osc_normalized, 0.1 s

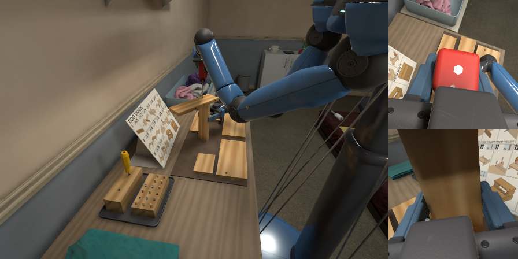R 538 -254 159, 46 89 0, 89 -46 0, 72. L 559 -265 444, 24 -74 -62, -95 -32 1, 46. Base. Camera 254 707 681, 29 -80 -52, -94 -34 0

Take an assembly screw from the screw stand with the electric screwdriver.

[0.000, 0.000, 0.000, 0.000, 0.000, 0.000, -0.31, 0.000, -0.002, -0.007, 0.000, 0.000, 0.000, 0.23, 0.000, 0.000, 0.000]
